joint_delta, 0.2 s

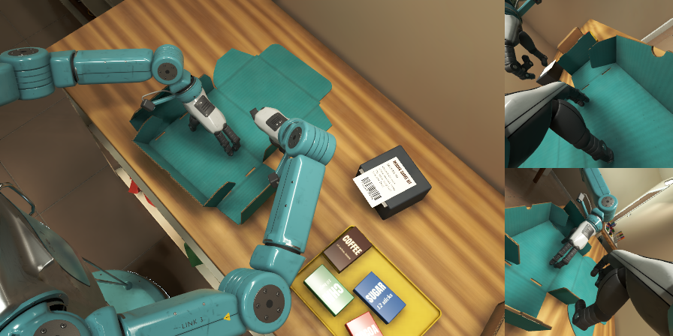R joints 65 25 -49 68 84 -65 -62, 610 -110 903, 21 10 -97, 13 98 13, 35, tips 16 12 112, 15 81 112, 6 43 74. L joints 62 16 -64 63 80 -59 -47, 546 25 802, -1 -2 -100, -19 98 -1, 96, tips 15 11 123, 21 -103 125, 4 -104 125. Torso joints 294. Base. Camera 217 -461 1858, 29 31 -90, 71 -71 -2

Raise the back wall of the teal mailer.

R543441487390489500414499t500500500i500500500m500501500 L496527473569494511544500t500502499i500498500m500498500 B500500500
